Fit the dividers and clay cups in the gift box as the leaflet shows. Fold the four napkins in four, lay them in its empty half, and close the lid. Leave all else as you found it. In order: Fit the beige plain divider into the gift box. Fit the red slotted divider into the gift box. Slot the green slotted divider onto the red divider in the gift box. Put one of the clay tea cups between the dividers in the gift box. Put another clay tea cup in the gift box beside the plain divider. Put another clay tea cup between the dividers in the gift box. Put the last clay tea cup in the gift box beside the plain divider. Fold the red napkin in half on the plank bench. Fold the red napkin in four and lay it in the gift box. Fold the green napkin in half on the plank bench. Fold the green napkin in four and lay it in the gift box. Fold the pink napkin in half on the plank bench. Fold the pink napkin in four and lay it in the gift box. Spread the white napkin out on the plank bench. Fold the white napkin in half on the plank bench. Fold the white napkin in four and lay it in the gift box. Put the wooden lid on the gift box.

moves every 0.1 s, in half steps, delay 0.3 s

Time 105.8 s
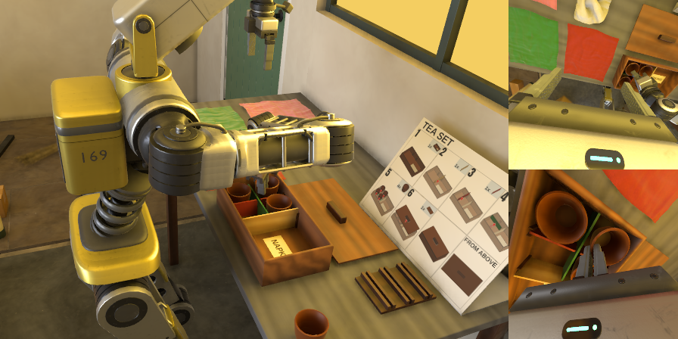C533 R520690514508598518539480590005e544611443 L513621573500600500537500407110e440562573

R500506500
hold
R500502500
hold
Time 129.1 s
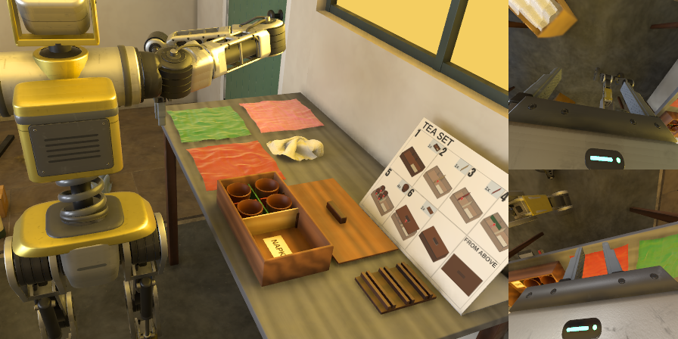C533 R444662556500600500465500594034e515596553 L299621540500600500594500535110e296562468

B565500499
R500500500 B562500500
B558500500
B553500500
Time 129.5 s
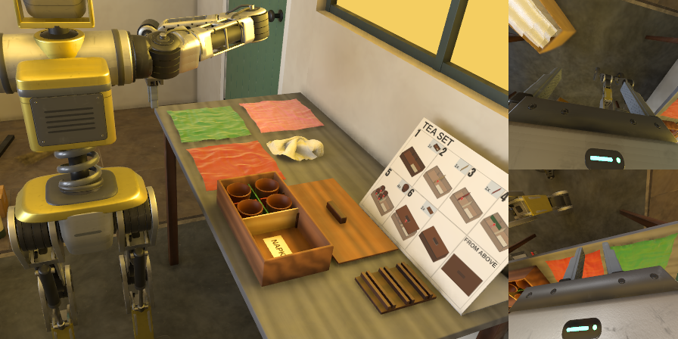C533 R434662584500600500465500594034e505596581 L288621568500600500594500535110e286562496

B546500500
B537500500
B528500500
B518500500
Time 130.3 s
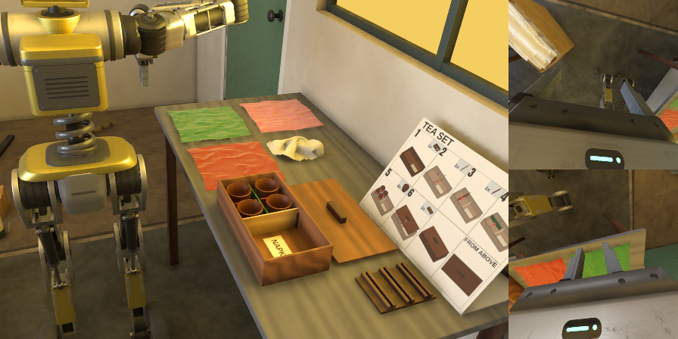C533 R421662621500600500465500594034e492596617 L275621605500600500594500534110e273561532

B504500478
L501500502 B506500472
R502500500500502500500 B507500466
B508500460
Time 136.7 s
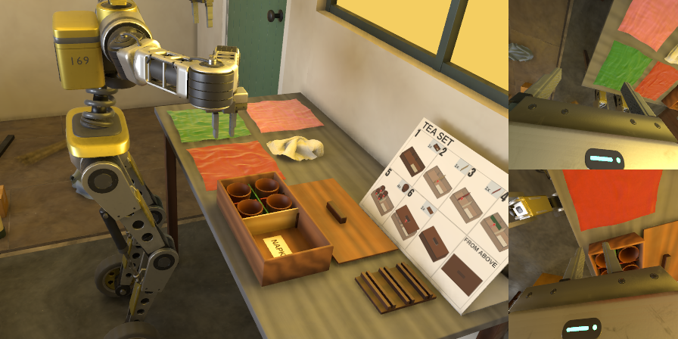C533 R491662538500600500595500532034e487596466 L460636698509599485551483416110e383583695

L517582427475512493500e507606509
L529578409475516493500e520604505
L542566392478524490500e538596500
L552552374481532489500e560590498
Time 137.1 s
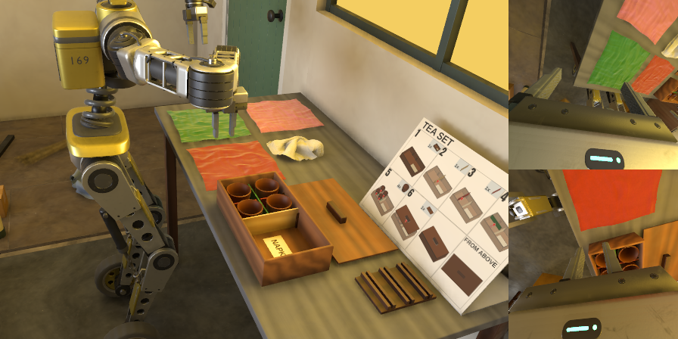C533 R491662538500600500595500532034e487596466 L458652692512595471549469419110e380598698

L555540360482536490500e577580493
L554526351485540488500e589568488
L547514347490546486500e599552483
L536502347495550484500e607536478
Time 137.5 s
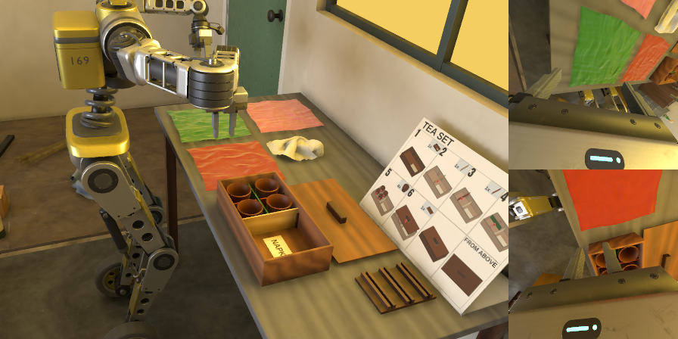C533 R491662538500600500595500532034e487596466 L467667668511587453532452419110e389620698

L524494350500552483500e611522473
L514490357504552482500e613508467
L501490367508552482500e612492463
L488492382513552481500e607478459
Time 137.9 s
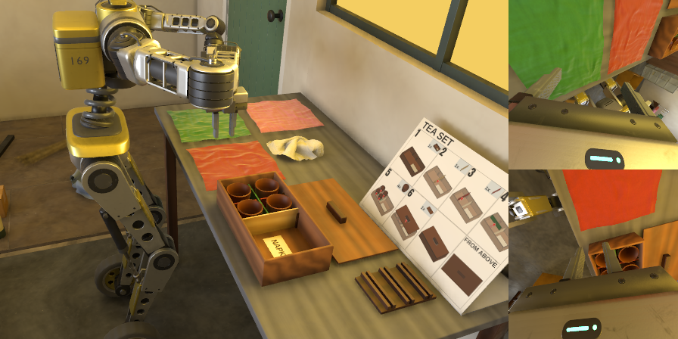C533 R491662538500600500595500532034e487596466 L477671635501583444498444417110e410632694

L480496400517552481500e600468454
L473500419519550481500e591460451
L472506435521546482500e581454450
L472510452523542483500e570452450
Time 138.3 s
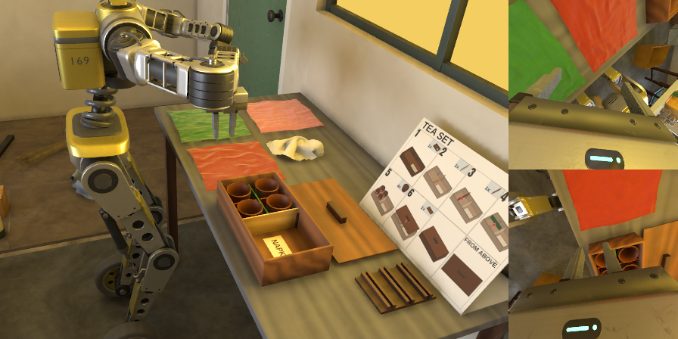C533 R491662538500600500595500532034e487596466 L478669605491587451458452423110e435631686

L473514467524540485500e561450451
L476516479524536485500e552450453
L481514489522532486500e542448457
L484514497519526488500e532456462
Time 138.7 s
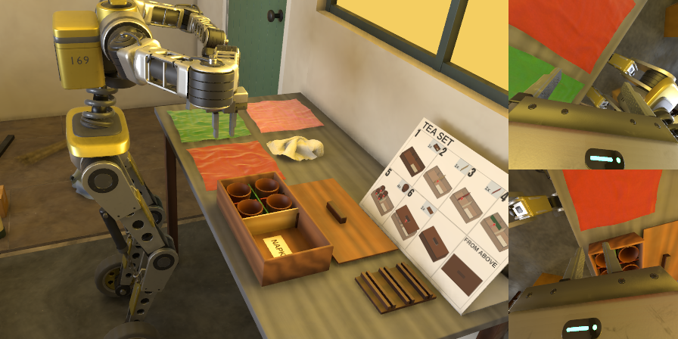C533 R491662538500600500595500532034e487596466 L472670590490595470427472437110e454621675

L489514502518522489500e525466464
L492510506516518491500e519470469
L494508504513514494500e515474480
L496506505508510496500e509480486
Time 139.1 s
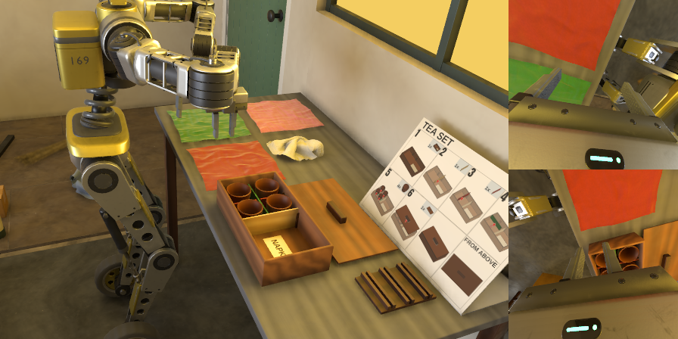C533 R491662538500600500595500532034e487596466 L467674588496599491411492456110e465609663

L499502504505506498500
hold
hold
hold
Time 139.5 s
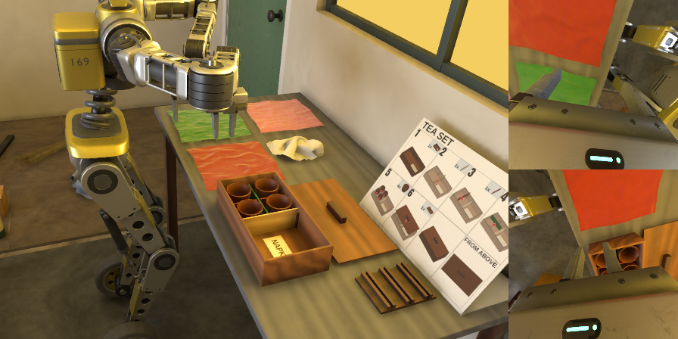C533 R491662538500600500595500532034e487597466 L466676589500600499407499464110e467605660

R498508499 L500506500
R496516499 L498510499
R496528501 L498518499
R494540500500498500497 L500526500500500500460
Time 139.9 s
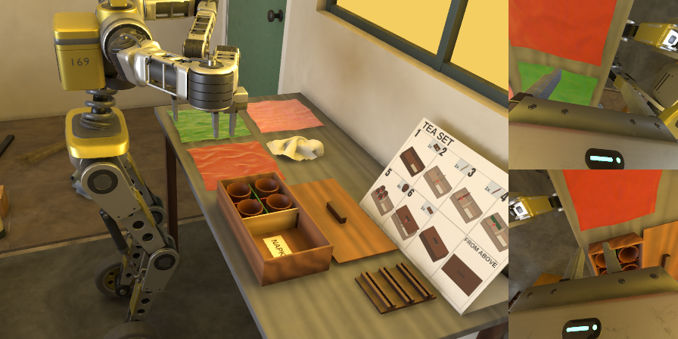C533 R491663538500600500595500532034e487597466 L466676589500600500406500465110e467605659

R492552499 L500532500500500500460
R490558499e511512510 L500536500500500500460
R490560499500498500500 L501538498500500500460
R489560501 L500538500500500500464
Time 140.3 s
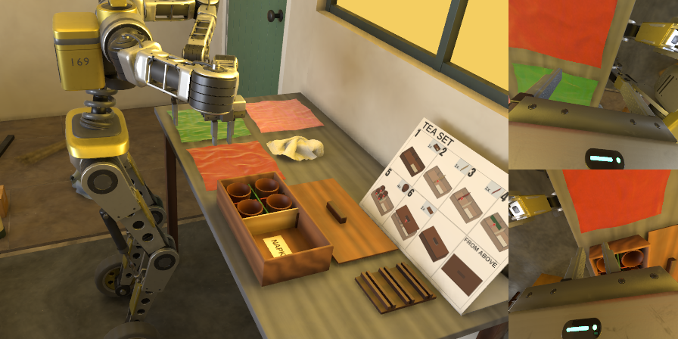C533 R490671537500600500594500533031e488600467 L466681589500600500406500465077e467608658

R489560501 L500538500
R490558499 L500536500
R490558499500498500500 L500536500
R490554499 L500534500
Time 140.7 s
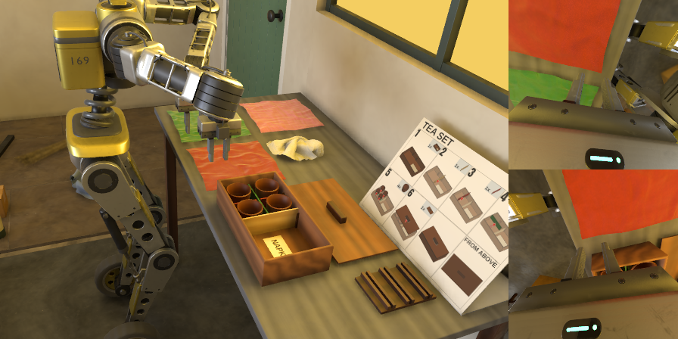C533 R487683537500600500594500534031e490603469 L466689589500600500406500465032e467612657

R494546500 L500532500
R496538501e501526503 L500526500498500499500
R496530499e499524504 L498522499
R498522499e499516502 L500520500
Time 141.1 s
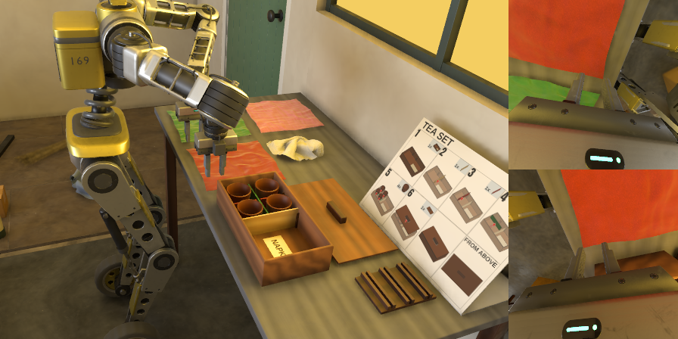C533 R485695537499600500594501534031e493608472 L466696589500600500406500465032e467617656

R500518500e501510503 L501518498
R500516500 L500514500
R500514500 L500512500
R500510500 L500512500
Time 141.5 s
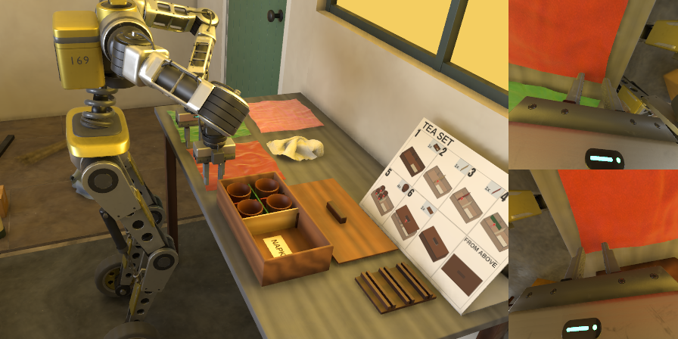C533 R485701537500600500594501534031e493613474 L466701589500600500406500465032e466620656

R500508500 L500510500
R500506500 L500506500
hold
hold
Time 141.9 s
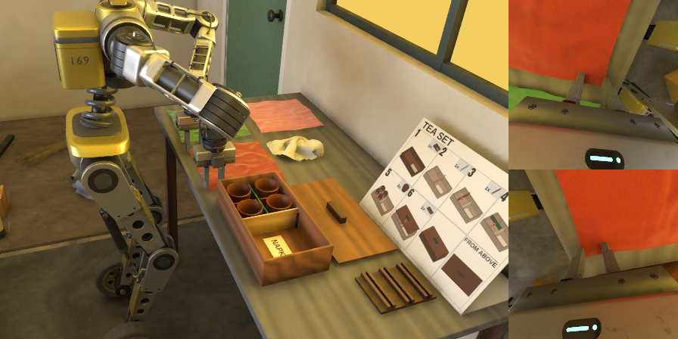C533 R485704537500600500594501534031e494615474 L466704588500600500406500465032e466622655

hold
R500500500 L500500500
R502502501501498498500 L502502501
R502504501 L502504501
R502504501 L502504501
R502504501 L502504501
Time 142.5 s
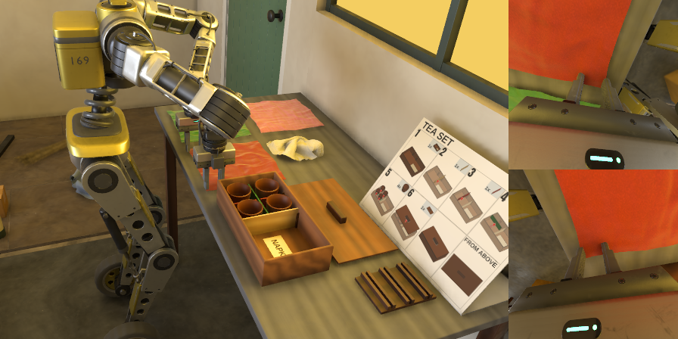C533 R485705537500600500594500535031e494615475 L466705588500600500406500465032e466622655

hold
R502504501 L502504501
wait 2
R506504502500500500496 L506504502502500501494
R509504503500500500490 L508504503502500501490
R509504503 L508504503
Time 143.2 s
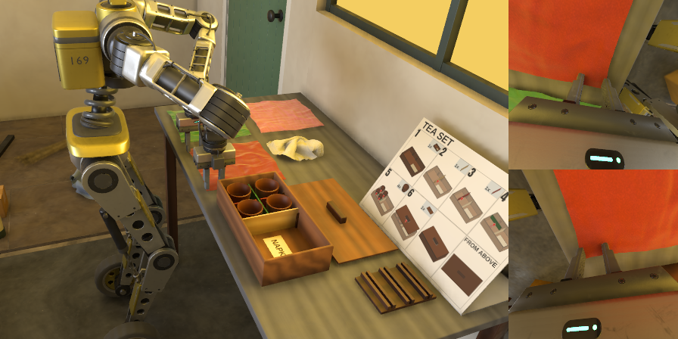C533 R485705537500600500594500535031e494615475 L466705588500600500406500465032e466622655

R508504503500500500497 L507504505500500500496
L507504505
R506504500500500500497 L507504505500500500496
R506504500 L508504503
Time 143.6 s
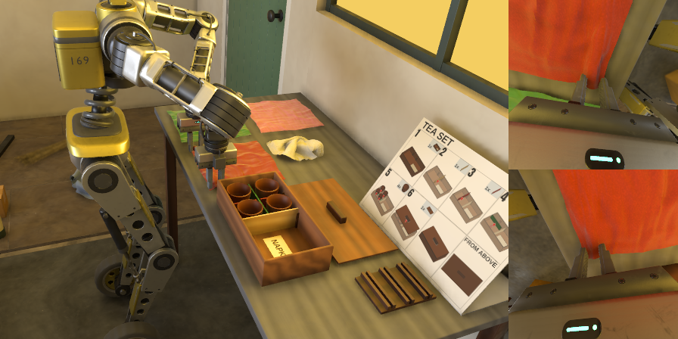C533 R486705538500600500593500535018e494615475 L467705589500600500406500465019e466622655

R506504500500500500496 L506504502500500500496
R506504502 L506504502
R506504500500500500497 L506504502500500500497
R506504500 L506504502
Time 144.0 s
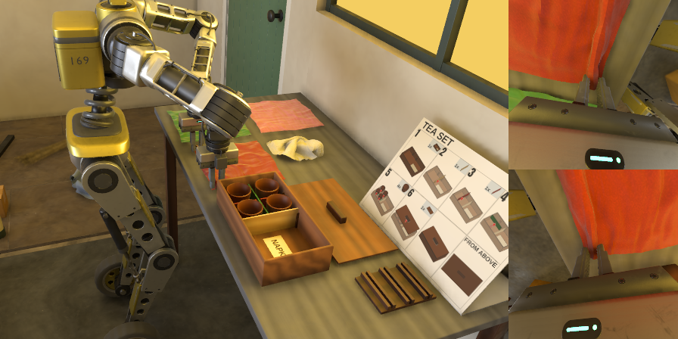C533 R487705538500600500593500536015e495615475 L468705589500600500406500465014e466622656

R506504500500502500503 L506504502500500500504
hold
hold
R502504501500500500497 L501504503500498500497
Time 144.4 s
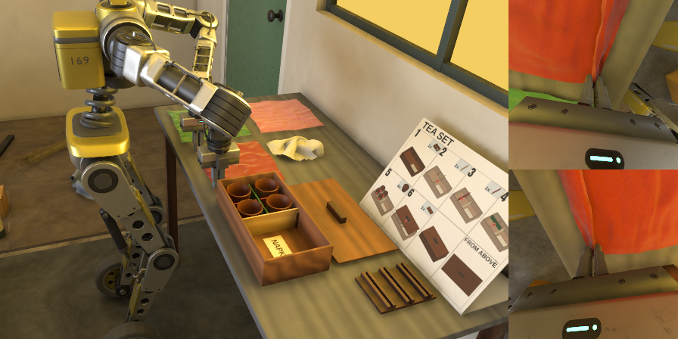C533 R488705538500600500593500536006e495615476 L469705589500600500406500465005e466622656

hold
R502504501500500500505 L499504502500500500505
hold
R501504498500500500497
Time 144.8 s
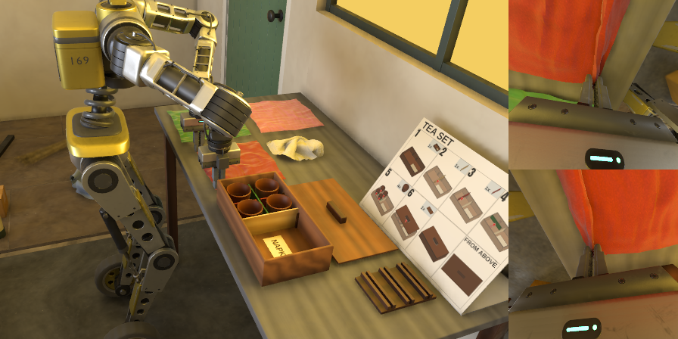C533 R488705539500600501594500535002e495615476 L469705590500600500406500465002e466622656

L501504503502500501495
hold
L500504500
hold
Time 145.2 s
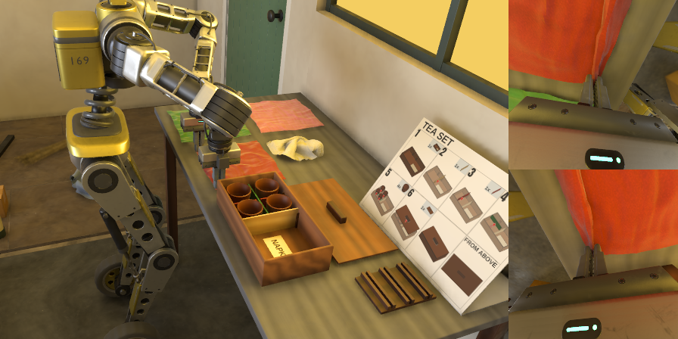C533 R488705539500600501594500535002e495615476 L469705590500600500406500465004e466622656

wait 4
R503500499 L502500501
R504494499 L504494501
R508482503 L508482503
R511472504 L511474506
R517466506 L516468508
